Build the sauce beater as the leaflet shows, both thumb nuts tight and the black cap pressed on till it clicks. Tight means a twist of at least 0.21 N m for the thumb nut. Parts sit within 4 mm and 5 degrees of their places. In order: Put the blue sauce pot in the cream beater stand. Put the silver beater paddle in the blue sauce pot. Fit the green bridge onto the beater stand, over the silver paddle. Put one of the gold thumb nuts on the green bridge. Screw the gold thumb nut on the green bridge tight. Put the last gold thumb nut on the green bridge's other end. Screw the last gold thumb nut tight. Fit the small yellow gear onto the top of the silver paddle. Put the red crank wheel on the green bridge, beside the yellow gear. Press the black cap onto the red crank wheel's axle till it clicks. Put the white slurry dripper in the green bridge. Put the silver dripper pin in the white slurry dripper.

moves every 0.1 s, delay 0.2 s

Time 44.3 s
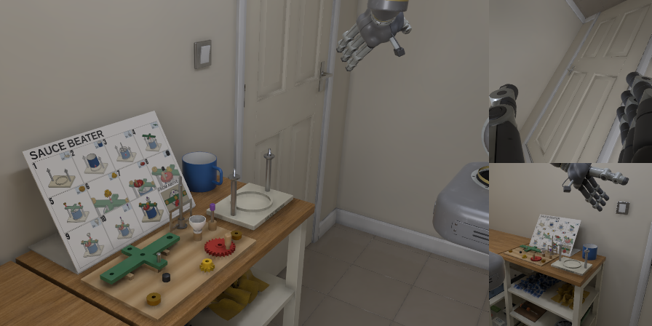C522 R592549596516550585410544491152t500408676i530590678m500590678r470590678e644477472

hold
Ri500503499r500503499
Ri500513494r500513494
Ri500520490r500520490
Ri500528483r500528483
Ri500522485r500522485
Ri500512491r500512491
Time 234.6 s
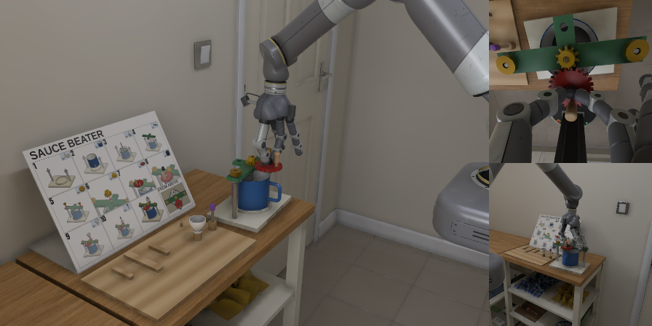C522 R521622563497600495561506579011t500482675i530605672m500516677r470604672e578501503

hold
Rr500497502
Ri500497501r500497501
Rt500522490m500468483r500498501
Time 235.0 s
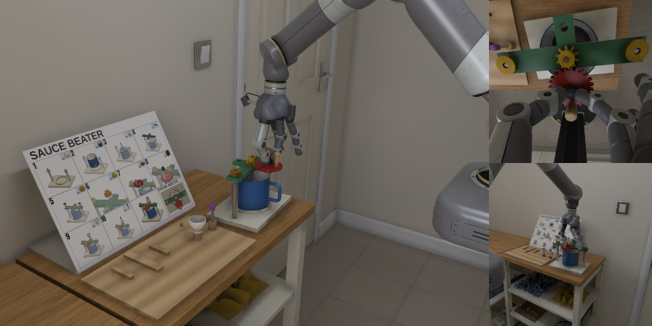C522 R521622563497600495561506579011t500482675i530599675m500516677r470603673e579501503

R501497501t500508497i500501500m500488495r500501499
Rt500499500m500501500
Rt500498500m500502500r500502499
Rt500497500m500503500
R500499500t500497500m500504500
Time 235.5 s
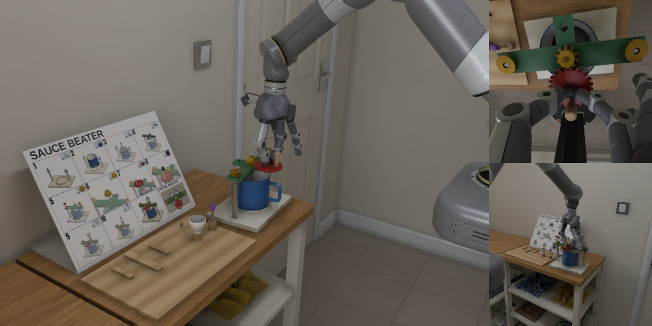C522 R521621563497600495561506579014t500480676i530598675m500517678r470602673e579501503

Rt500492499i500513492m500508500r500511493
Ri500515491m500507500r500515490
Rt500494500i500516490r500514490
Ri500514489m500503500r500512490
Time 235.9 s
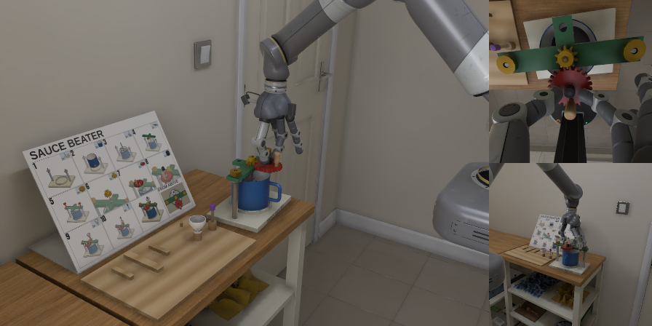C522 R521621563497600495561506579028t500473676i530607670m500524678r470611668e579501502

R500500499i500511491r500508493
Ri500508493r500506495
Ri500505496
Rr500502499
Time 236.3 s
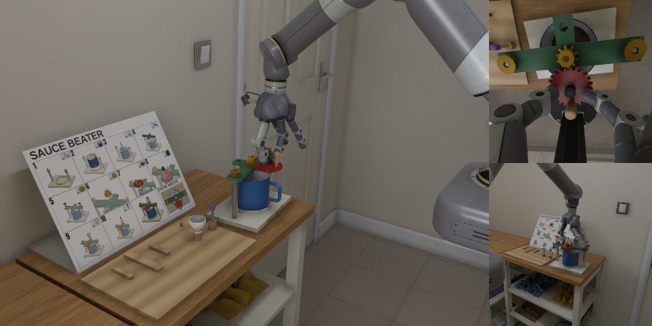C522 R521621563497600495561506579033t500471676i530622659m500527678r470623658e579501502

hold
R499494500
R499484499501501501500
R496475495502503502500
R491469488504505503500
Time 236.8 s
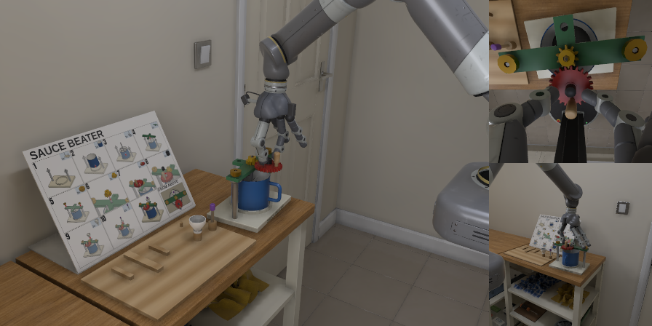C522 R520619563496600496561506579033t500471676i530624657m500527678r470625657e580499501

R482473478506507504500t500491500m500509500
R472485467507509505500t500487500m500513500
R466499462509510506500
R465512460509511506500
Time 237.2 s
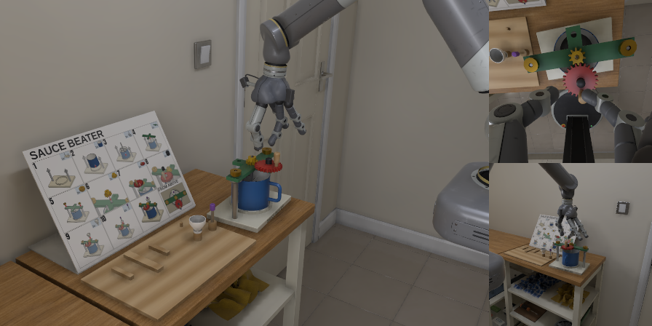C522 R516608558491600502566505575036t500469676i530624657m500529678r470625657e585494494

R466518461509511506500
R466521462510511505500
R467524462511511505500
R467526463511510505500
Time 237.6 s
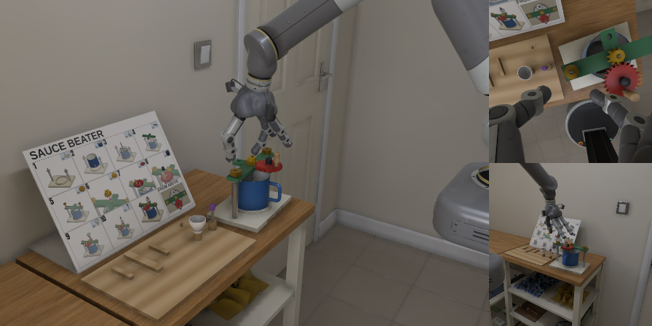C522 R500613538483597519579502562058t500458676i530624657m500540678r470625657e580496475

R467529466510510504500
R469532471510510504500
R474534479510509503500
R480533488508507502500
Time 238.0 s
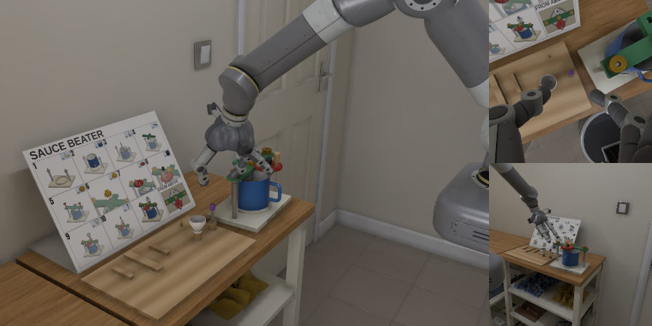C522 R485625523481591536588499548059t500458676i530624657m500540678r470625657e569511453

R487528496505504502500
R494521501
R498513503500501501500
R500506502
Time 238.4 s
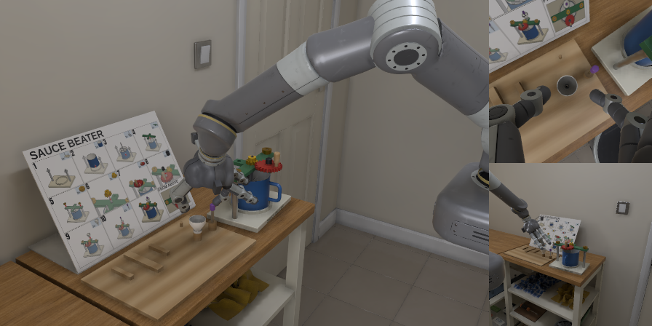C522 R477638518483587547592497540059t500458676i530624657m500540678r470625657e562526443

R500502501
hold
hold
R500500500
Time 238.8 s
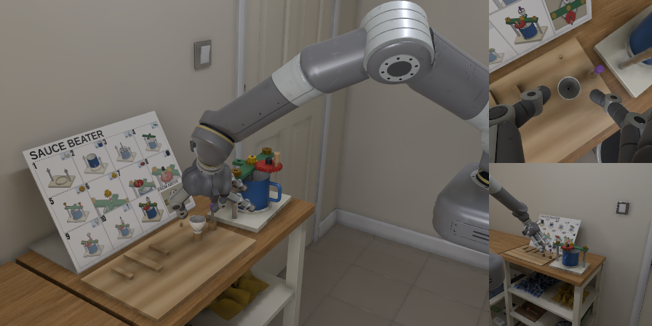C522 R477641518482587547592498539059t500458676i530624657m500540678r470625657e561527444

hold
R500505502
R499514505
R498518506
R498515505
R499509503t500505500m500495500
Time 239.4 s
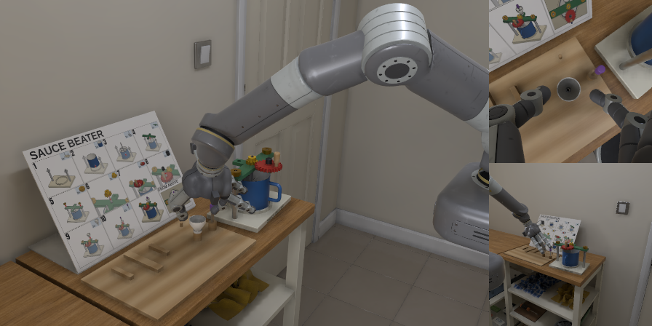C522 R477645520483587547592498539059t500458676i530624657m500540678r470625657e558530445

R500505502
R500503501t500505500
Rt500505500m500495500
Rt500505500
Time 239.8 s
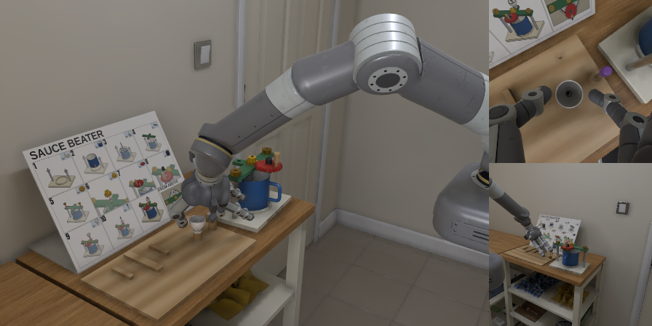C522 R476648521482587547592498539053t500461676i530624657m500537678r470625657e557532446

Rt500505500m500496500
R500500500t500505500m500496500
Rt500505500m500496500
Rt500505500m500496500
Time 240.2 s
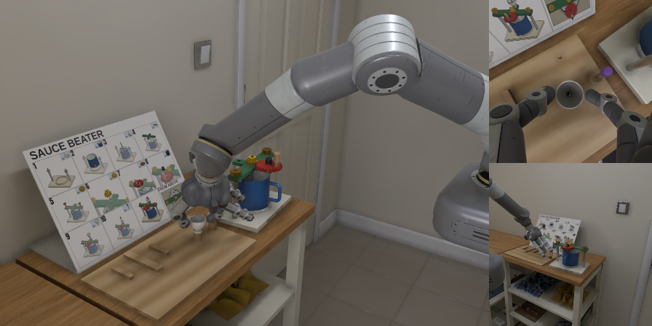C522 R476649521482587547592498539042t500466676i530624657m500532678r470625657e557532446

R500498500t500502499m500497499
R500495500t500505498i500496504m500491497r500497503
R501492500t500509497i500493506m500485496r500493506
R501491500i500493506r500492506
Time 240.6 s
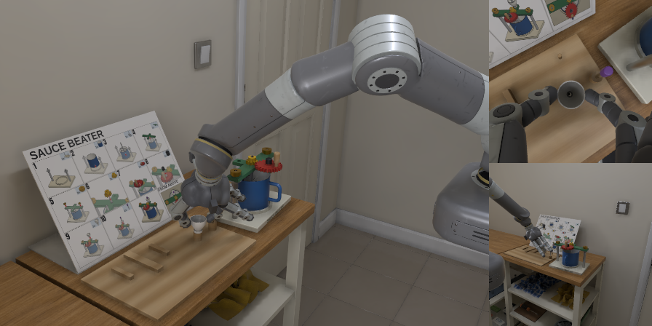C522 R476649521482587547592498539039t500469676i530624657m500531678r470625657e557532446

R500488501t500510497i500492506m500486496r500492506
R500483501i500492506m500486496r500492506
R500480500i500492506r500492505
R501481500t500509498i500492505r500492505
